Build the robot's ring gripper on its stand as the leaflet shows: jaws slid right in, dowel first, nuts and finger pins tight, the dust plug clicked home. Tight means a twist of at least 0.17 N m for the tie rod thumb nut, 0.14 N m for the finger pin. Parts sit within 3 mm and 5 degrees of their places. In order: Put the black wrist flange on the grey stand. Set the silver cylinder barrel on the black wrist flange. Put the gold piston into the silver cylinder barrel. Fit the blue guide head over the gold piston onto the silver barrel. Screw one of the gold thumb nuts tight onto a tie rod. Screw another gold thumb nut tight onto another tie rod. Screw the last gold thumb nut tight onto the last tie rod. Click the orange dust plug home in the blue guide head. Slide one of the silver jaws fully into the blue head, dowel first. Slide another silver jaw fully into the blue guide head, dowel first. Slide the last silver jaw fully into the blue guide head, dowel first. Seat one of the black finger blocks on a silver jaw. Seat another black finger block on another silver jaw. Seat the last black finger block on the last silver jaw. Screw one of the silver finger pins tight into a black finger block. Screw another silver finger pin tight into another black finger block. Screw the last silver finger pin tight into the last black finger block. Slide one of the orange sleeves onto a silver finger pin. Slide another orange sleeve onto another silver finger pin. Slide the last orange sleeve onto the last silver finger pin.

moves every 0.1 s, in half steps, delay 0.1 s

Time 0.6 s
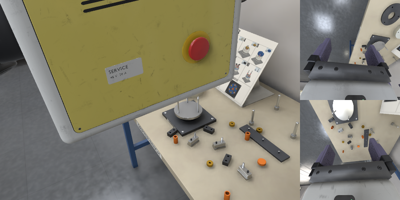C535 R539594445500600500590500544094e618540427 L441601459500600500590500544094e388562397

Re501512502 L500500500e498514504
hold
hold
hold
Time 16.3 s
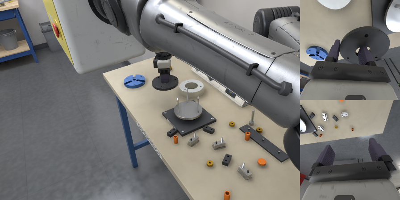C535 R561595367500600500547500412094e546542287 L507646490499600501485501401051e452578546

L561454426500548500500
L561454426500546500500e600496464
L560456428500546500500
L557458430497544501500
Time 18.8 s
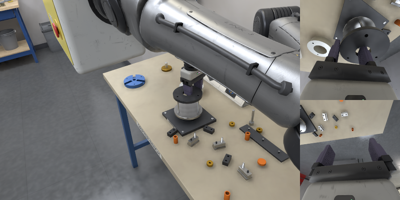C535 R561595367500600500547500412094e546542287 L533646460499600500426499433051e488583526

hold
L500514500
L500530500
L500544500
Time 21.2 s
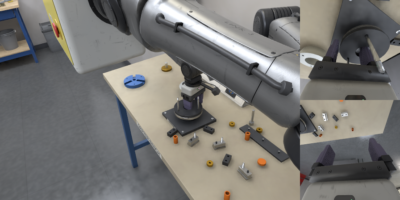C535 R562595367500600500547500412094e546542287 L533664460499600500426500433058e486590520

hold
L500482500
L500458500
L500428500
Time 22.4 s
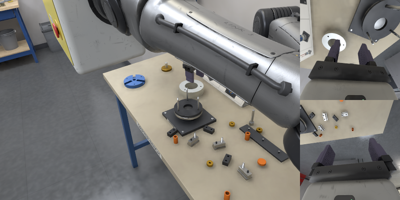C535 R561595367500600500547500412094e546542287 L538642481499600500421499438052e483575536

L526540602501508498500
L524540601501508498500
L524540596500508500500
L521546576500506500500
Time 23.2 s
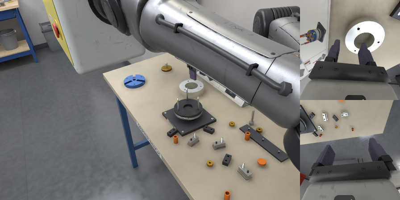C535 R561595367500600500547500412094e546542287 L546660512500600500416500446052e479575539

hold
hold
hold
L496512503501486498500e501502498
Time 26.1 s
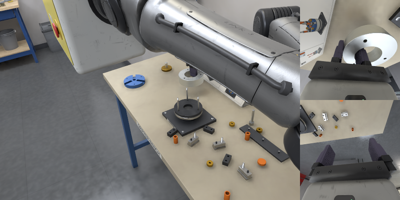C535 R561594367500600500547500412094e546542287 L544654512501600501426501433034e476573541

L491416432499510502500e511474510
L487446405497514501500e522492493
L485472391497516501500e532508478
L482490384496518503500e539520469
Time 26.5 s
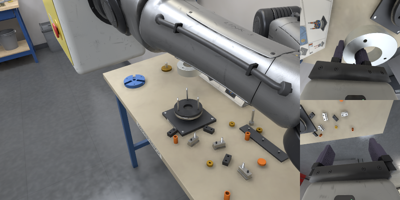C535 R561594367500600500547500412094e546542287 L543637501501600501422502437034e477567544

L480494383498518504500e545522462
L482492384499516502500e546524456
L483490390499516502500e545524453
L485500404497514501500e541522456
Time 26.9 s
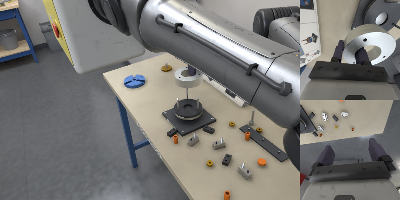C535 R561594367500600500547500412094e546542287 L539636477501600501415501447038e486572536

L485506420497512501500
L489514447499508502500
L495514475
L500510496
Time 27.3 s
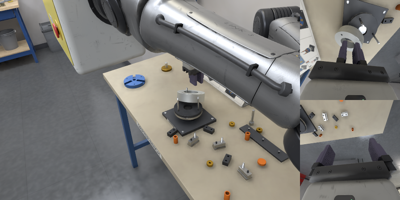C535 R561595367500600500547500412094e546542287 L536636460500600500411500455014e493576528

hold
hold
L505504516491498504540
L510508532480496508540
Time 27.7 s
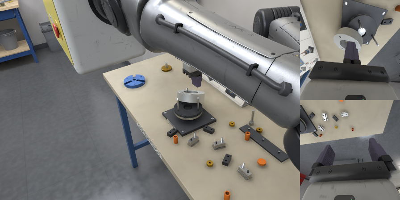C535 R562595367500600500547500412094e546542287 L536638459500600500411500455000e493576527

L513510549472494510540
L515510553468492513540
L516512556466492514540
L515512553467492512540
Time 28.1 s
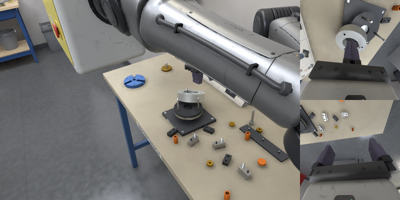C535 R561595367500600500547500412094e546542287 L539640468493598483413486453004e487576533

L513518545470492509539
L509524534476494508500
L504538518486498506500
L503546508
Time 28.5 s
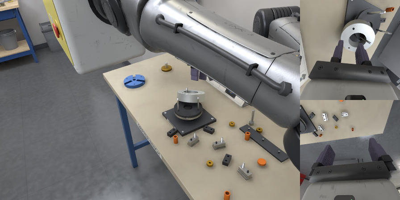C535 R561595367500600500547500412094e546542287 L541643477487591461417469453040e481577536

L501544498
L499534497
L499520497
L498508499
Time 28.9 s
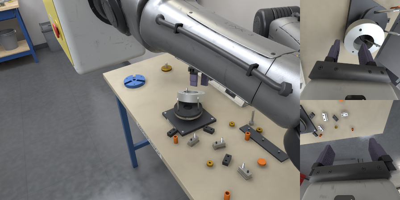C535 R562594367500600500547500412094e546542287 L542652478486590459418467454052e481581533

hold
hold
L498510495
L497520489
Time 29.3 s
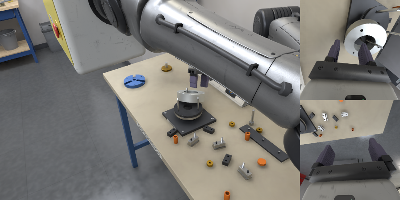C535 R561595367500600500547500412094e546542287 L541653478486590460418467454052e481582533

L494526486501500498500
L495524488
L496524491
L497522492
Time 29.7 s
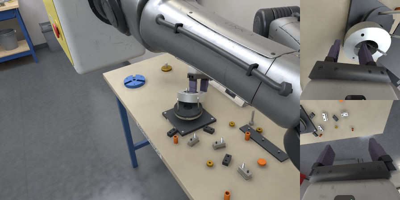C535 R561595367500600500547500412094e546542287 L540658475487591460417468454052e480584531

L498520490
L498518490
L498512495
hold
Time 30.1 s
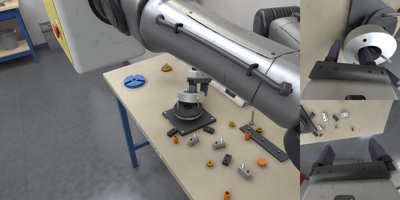C535 R562595367500600500547500412094e546542287 L540662474487591460417468454052e481586528

hold
L500500500500500500460
L500500500500500500460
L500500500500500500460
L500500500500500500460
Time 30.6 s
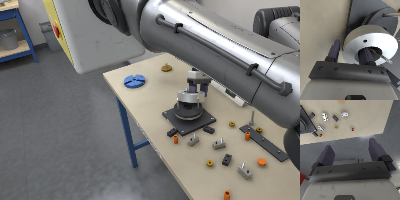C535 R561595367500600500547500412094e546542287 L540662474487591460417468454047e481587528

L500500500500500500461
hold
hold
hold
L500488500508500497500
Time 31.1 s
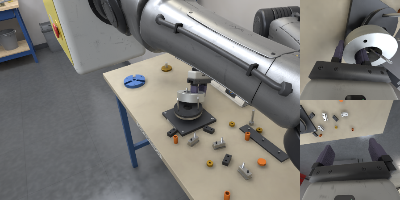C535 R561595367500600500547500412094e546542287 L540662473487591460417468454034e481587528

L498478499514502494500e509480514
L499468497517504493500
L501464498516506495500
L501460498516506495500
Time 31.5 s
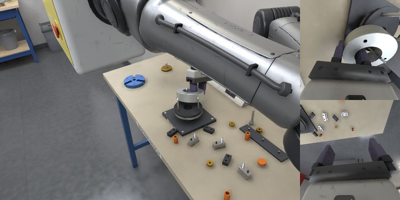C535 R561595367500600500547500412094e546542287 L539659473491595470415477452034e482584530

L500460496516504495500
L499458497516502495500
L500456496516504495500
L498448495516504495500
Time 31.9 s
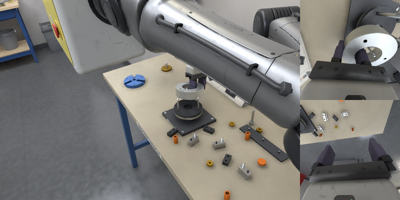C535 R561594367500600500547500412094e546542287 L539651473496598483413488453034e484580532

L497442494518504496500
L497440494518504496500
L498442490515504497500
L495458475510502498500
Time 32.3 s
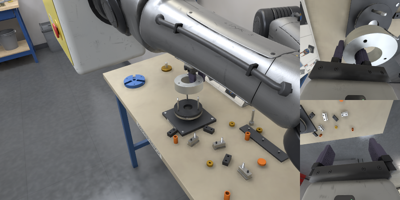C535 R561595367500600500547500412094e546542287 L539640471500600496411498455034e487575534

L492478460504502500500
L488492449
L487498451
L492504464
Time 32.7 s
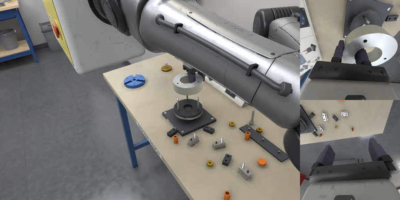C535 R561595367500600500547500412094e546542287 L537636463501600500410501455034e491575530

L495512479
L499508493
hold
hold
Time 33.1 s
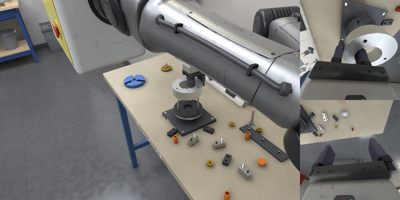C535 R561595367500600500547500412094e546542287 L536639459501600500410501455034e492578527

L500496500498500504500
hold
L500498500
L499502502
L499506502500498504500
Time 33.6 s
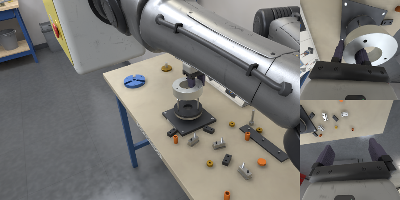C535 R561595367500600500547500412094e546542287 L536639459500600500410500455034e492578527

L499506502
L500504500
L500506500e503498499
L500506500e503498499
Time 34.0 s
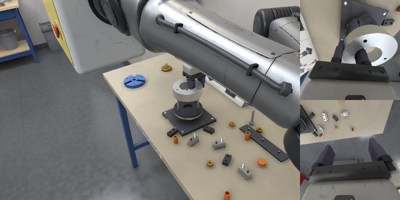C535 R561595367500600500547500412094e546542287 L536641459499600500411499455034e492579526

L501506503e501500498
L499506502e501502498
hold
hold
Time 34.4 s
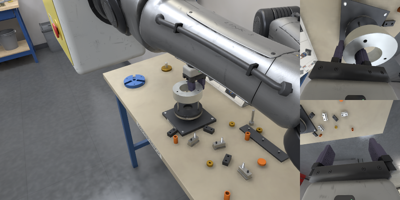C535 R561595367500600500547500412094e546542287 L536643459499600500411499455034e492579526

hold
L499512502
L499530502
L499544502
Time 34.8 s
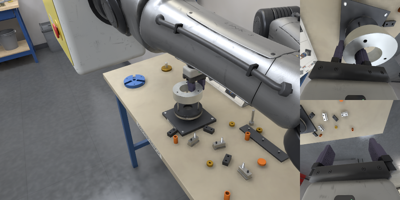C535 R561594367500600500547500412094e546542287 L536644459499600500411499455034e492580526

L501546503
L501538503
L499528502
L499520502
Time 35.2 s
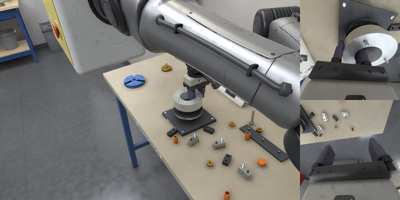C535 R561595367500600500547500412094e546542287 L536654459499600500411499455034e491584523

L501514503
L501506503
hold
hold
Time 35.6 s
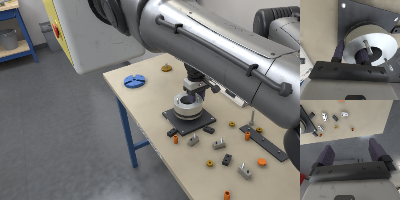C535 R561595367500600500547500412094e546542287 L536658459499600500411499455034e490585522

L499502502500500500514
hold
hold
hold
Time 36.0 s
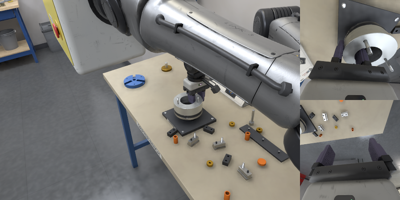C535 R561595367500600500547500412094e546542287 L536658459500600500411500455034e490585522

hold
hold
L500500500
hold
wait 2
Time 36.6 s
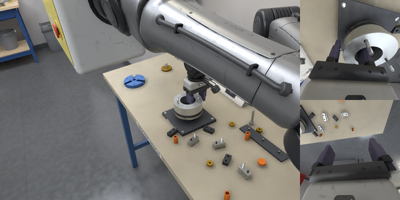C535 R561595367500600500547500412094e546542287 L536658459499600500411499455048e490585522

L500480500
L500460500
L502440501
L500432504e510466523
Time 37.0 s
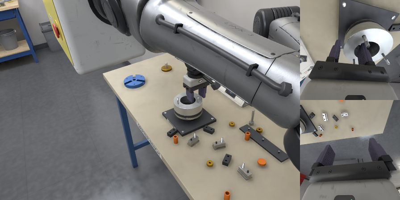C535 R562595367500600500547500412094e546542287 L536653459499600500411499455048e491584523

L495432518
L490440536500500500488
L484464561500492500500
L478488585499486502500
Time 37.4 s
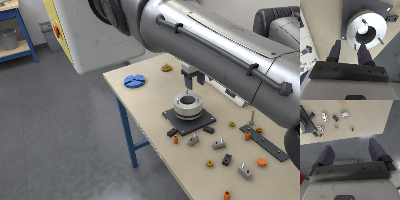C535 R562595367500600500547500412094e546542287 L535639464500600500411500454048e491577530

L474504602499484502500
L473510608500484500500
L474516606500484500500
L473516608500486500500
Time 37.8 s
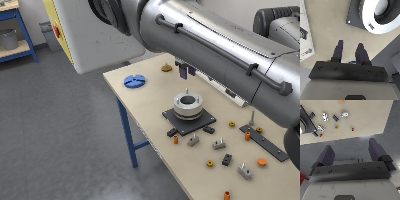C535 R562595367500600500547500412094e546542287 L529640485499600499417499444036e477572541

L473516608500486500500e434470540
L472514610500486500500
L475514609502486501500
L473514608500486500500
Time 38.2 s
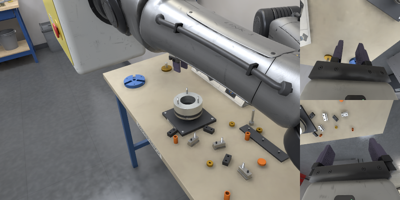C535 R562594367500600500547500412094e546542287 L524643508499600499423499436036e463567550

L474516606500484500500
L473516608500484500500
L473514608500486500500
L473514608501486498500
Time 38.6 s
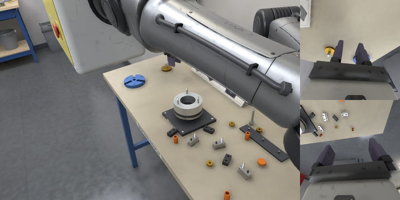C535 R561595367500600500547500412094e546542287 L518647530499600499431499428036e452563554

L472514610502486501500e470482509
L473514608502486501500e478484507
L476514607500486500500e484490505
L475516600500486500500e487496502
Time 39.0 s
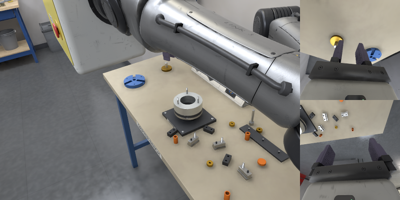C535 R562594367500600500547500412094e546542287 L513650553499600499438499421036e445559556

L480526582501488498500
L486536558501492498500
L492542528
L497536510
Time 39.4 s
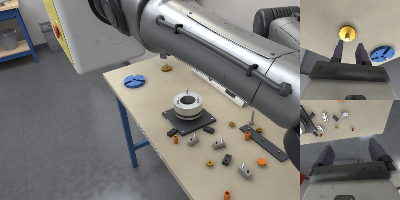C535 R561595367500600500547500412094e546542287 L509656568500600499444499417036e444560556

L502520501
hold
L500500500
hold
L499502502
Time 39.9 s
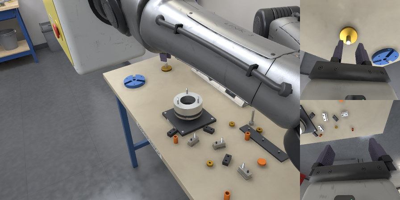C535 R562595367500600500547500412094e546542287 L509659569500600499444499417036e446563554

L500514504502498501500
L501528507
L499538506
L499540502
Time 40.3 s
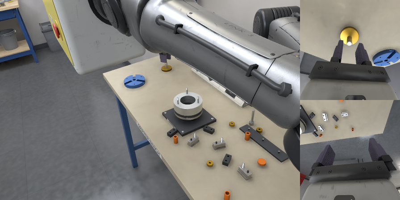C535 R561595367500600500547500412094e546542287 L509662570499600500445500417036e447565554

L499536502
L500528500
L500516500
hold
